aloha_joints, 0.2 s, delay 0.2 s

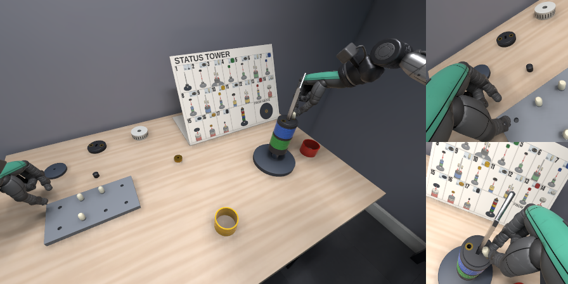R joints 69 81 -51 92 99 -60 5, 551 -398 957, -3 29 -96, 99 12 1, 0, tips 13 40 123, 17 51 125, 7 44 65, -10 43 58, -21 41 52. L joints 72 77 -77 112 62 -41 52, 531 265 826, 1 -29 -96, -100 -2 0, 13, tips 15 -27 125, 15 -66 126, 6 -44 74, -10 -40 66, -21 -39 60. Torso joints 201. Base. Head -16 32. Camera 163 -25 1255, 70 -24 -67, -28 -96 5
[1.253, 1.338, -1.340, 1.963, 1.084, -0.721, 0.903, 0.14, 0.015, -0.027, 0.125, 0.015, -0.066, 0.126, 0.006, -0.044, 0.074, -0.010, -0.040, 0.066, -0.021, -0.039, 0.060, 1.203, 1.410, -0.895, 1.608, 1.736, -1.043, 0.092, 0.00, 0.013, 0.040, 0.123, 0.017, 0.051, 0.125, 0.007, 0.044, 0.065, -0.010, 0.043, 0.058, -0.021, 0.041, 0.052, 0.201, 0.000, 0.000, 0.000, -0.286, 0.562]

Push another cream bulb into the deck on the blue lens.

[1.253, 1.338, -1.340, 1.962, 1.085, -0.721, 0.902, 0.14, 0.015, -0.027, 0.125, 0.015, -0.066, 0.126, 0.006, -0.044, 0.075, -0.010, -0.040, 0.067, -0.021, -0.038, 0.060, 1.203, 1.410, -0.895, 1.612, 1.735, -1.045, 0.095, 0.00, 0.016, 0.045, 0.122, 0.018, 0.045, 0.123, 0.006, 0.044, 0.065, -0.010, 0.043, 0.058, -0.021, 0.041, 0.052, 0.201, 0.000, 0.000, 0.000, -0.285, 0.562]
